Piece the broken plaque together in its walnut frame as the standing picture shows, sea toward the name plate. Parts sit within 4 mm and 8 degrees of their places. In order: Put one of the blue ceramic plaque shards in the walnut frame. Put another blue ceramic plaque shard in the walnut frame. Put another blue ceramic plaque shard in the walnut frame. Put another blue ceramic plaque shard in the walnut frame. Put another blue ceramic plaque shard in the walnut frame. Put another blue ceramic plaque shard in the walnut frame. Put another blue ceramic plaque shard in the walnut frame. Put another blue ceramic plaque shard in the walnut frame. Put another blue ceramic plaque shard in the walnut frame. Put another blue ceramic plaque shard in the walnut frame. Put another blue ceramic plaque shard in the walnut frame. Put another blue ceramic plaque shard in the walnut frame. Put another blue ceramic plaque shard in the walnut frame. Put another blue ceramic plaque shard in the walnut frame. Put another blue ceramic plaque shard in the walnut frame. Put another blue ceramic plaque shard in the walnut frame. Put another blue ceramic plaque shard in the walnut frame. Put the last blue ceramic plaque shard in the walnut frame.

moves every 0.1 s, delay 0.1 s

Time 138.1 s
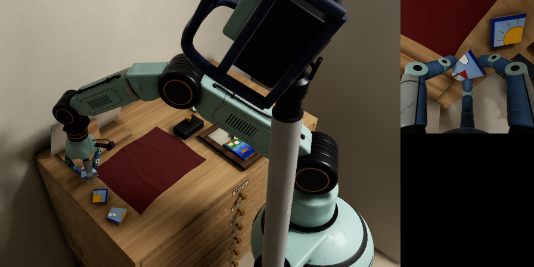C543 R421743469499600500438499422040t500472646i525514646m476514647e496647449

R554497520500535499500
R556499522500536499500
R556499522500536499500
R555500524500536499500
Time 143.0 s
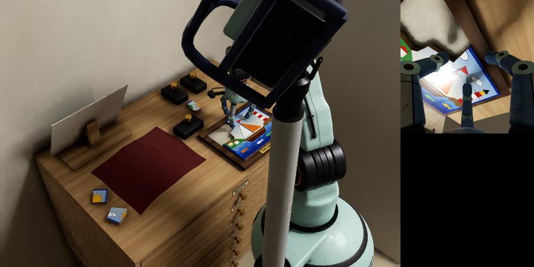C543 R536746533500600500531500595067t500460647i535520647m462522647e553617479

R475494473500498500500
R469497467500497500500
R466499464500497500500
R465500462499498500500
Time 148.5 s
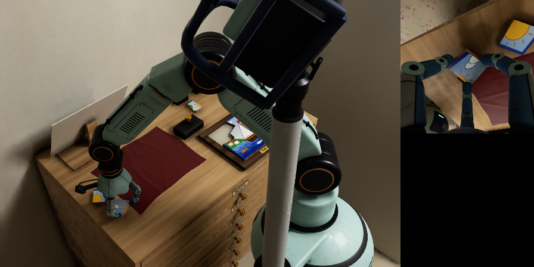C543 R448745437500600500516500599051t500468646i529516646m469518647e510624435

R537493541500525500500
R541498545500528499500i492498498
R543499547501529499500
R543500547501529499500
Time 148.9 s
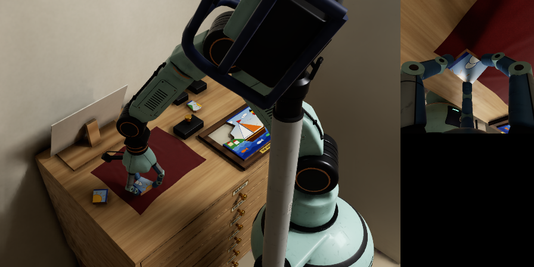C543 R464742456500600499553501585051t500468646i529517646m469518647e521617442

R543500546500529499500
R543500547500529499500
R543499547501529499500
R542500547501529499500
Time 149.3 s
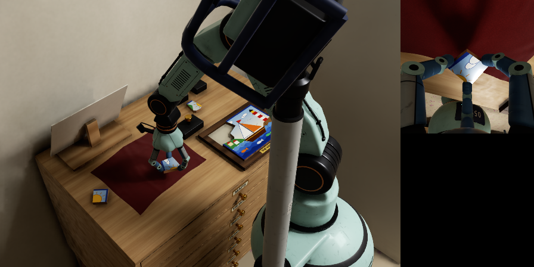C543 R483742476500600499584501554051t500468646i529517646m469518647e531613451

R542500547501529499500
R543500547501529499500
R543500548501529499500
R542500547501529499500
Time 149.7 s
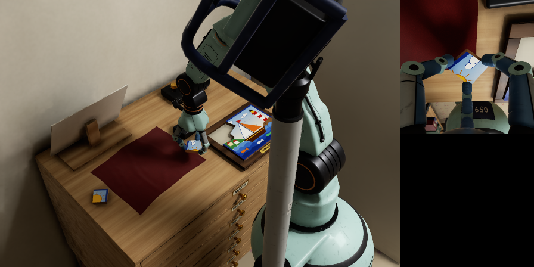C543 R502742497499600499599501513051t500468646i529517646m469518647e540611459

R543501548501529499500
R542503546501528499500
R536505541501525499500
R529505533501520499500
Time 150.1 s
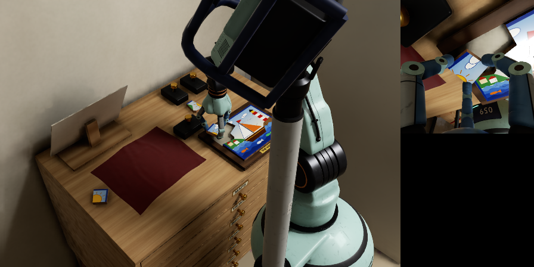C543 R521743517499600499595501470051t500468646i529517646m469518647e547613468

R519504522501513499500m509497498
R509503511501506499500
R503502505
hold
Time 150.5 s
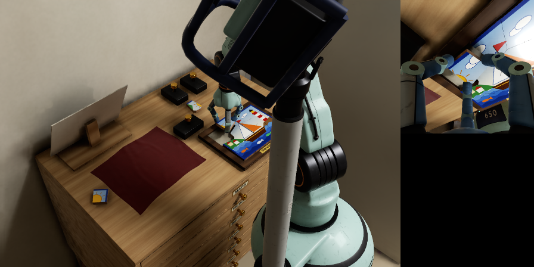C543 R528745525500600500589500454051t500468646i529517646m469518647e550615474

R500500500500500500500
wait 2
R500502500
R500504501
R500506501
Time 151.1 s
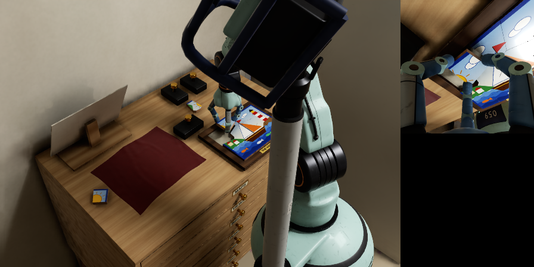C543 R528745525500600500589500454051t500468646i529517646m469518647e550615475

R500506500
R502504500
R503501500
R502500500
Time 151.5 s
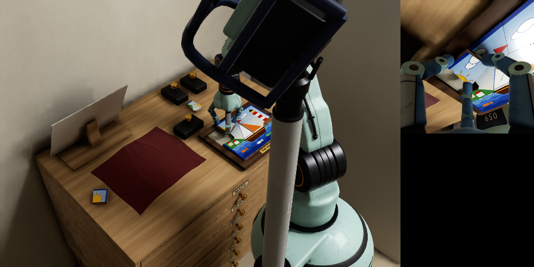C543 R528748525500600500589500454051t500468646i529517646m469518647e549617476

Rt500503499i494498499m507497498
Rt500501500i498499500m502499500
Rt500499500i501501500m499501500
Rt500497500i503502500m497502500
Rt500495500i504502500m497502500
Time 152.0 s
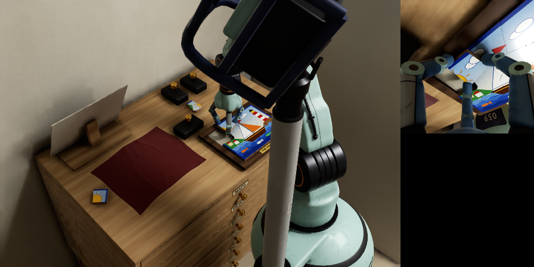C543 R529747525500600500589500454053t500467646i529517647m468519647e549616476

hold
Rt500498500m499500500
Ri502501500
Ri502501500
hold
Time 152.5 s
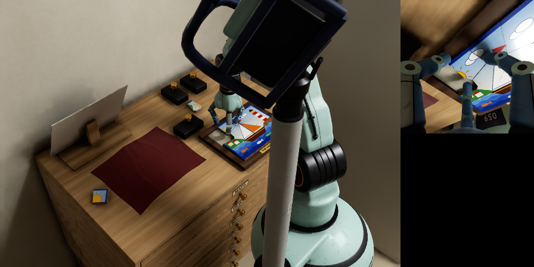C543 R529747525500600500589500454061t500463646i533519646m466520647e549616476

hold
R500498500t500501500i498499500m503498499
R499496501t500505499i493496499m507496498
R495493506500497500500t500506499i492496499m508495498
R489492513500492500500t500506499i493496499m507496499
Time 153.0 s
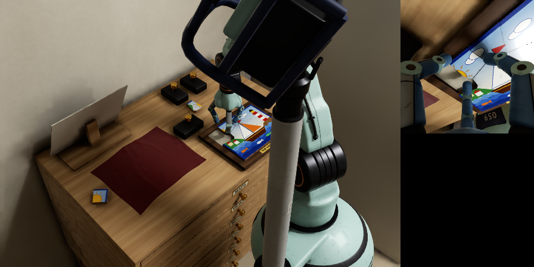C543 R528746526500600500589500455053t500466646i530517646m470517646e550616476

R479493524500485500500t500500501i500500501m500500501
R469495535500479500500t500497501i503502501m497502501
R461499544500474500500m497502501
R458503548500471501500i502501500
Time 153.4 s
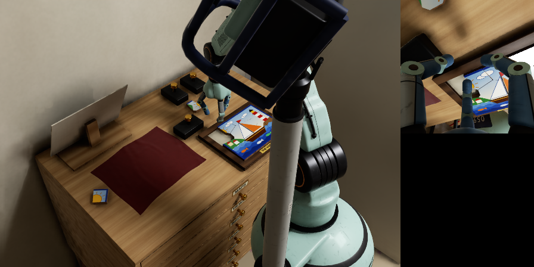C543 R518743538500600500598500479050t500467646i528517646m471516646e546620479

R462506543500474501500
R469507535500479501500
R480506522501486501500
R490504511501493501500
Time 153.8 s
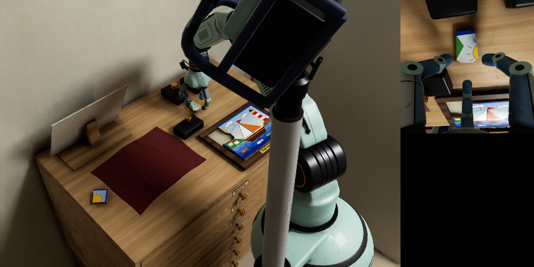C543 R503746555500600499599500515052t500466646i529517646m471517646e538635491

R496501505501497500500
hold
hold
hold
R500505500
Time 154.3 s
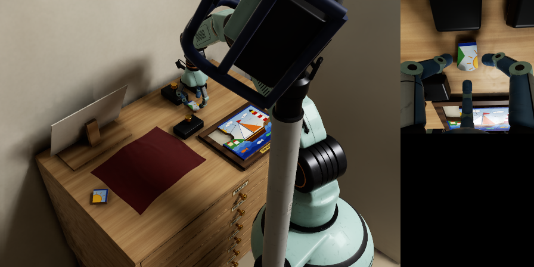C543 R501746557500600500598500519052t500466646i529517646m471517646e536638492

R500509501
R500511501
R500511501
R500509500
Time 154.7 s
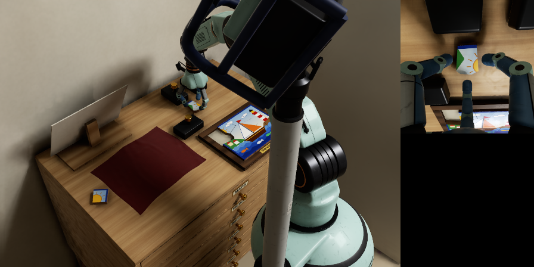C543 R501749557500600500598500519052t500466646i529517646m471517646e536639493

R500506500
hold
hold
Rt500506500i495497500m505497500
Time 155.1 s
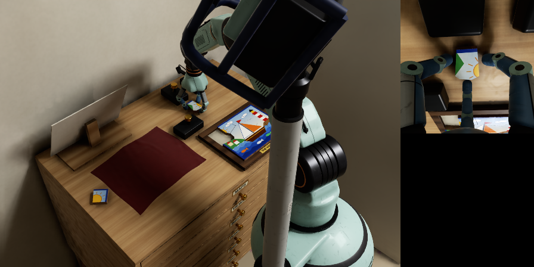C543 R501752557500600500598500519052t500466646i529517646m471517646e535641494

Rt500512500i490494500m510494500
Rt500512500i490494500m510494500
Rt500512500i490494500m510494500
Rt500502498i497498498m503498498
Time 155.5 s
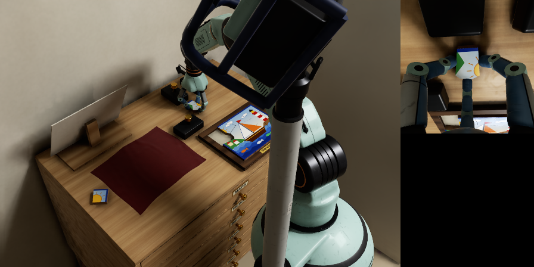C543 R501752557500600500598500519039t500474647i524514647m476514647e535641494

Rt500505497i493495496m507496496
hold
hold
Ri493496497
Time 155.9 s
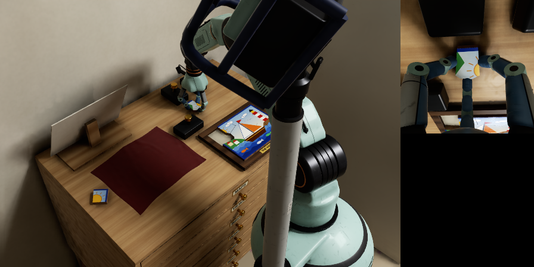C543 R501752557500600500598500519038t500474647i524514647m477513647e535641494

hold
hold
R500493500
R501484499500499500500
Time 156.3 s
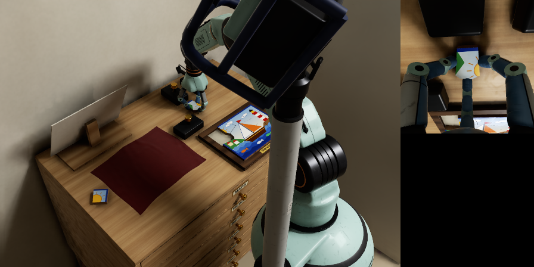C543 R501752557500600500598500519038t500474647i524514646m477513646e535641494

R503476495500495500500
R506472489500490500500
R512474480500480501500
R518480470499471500500
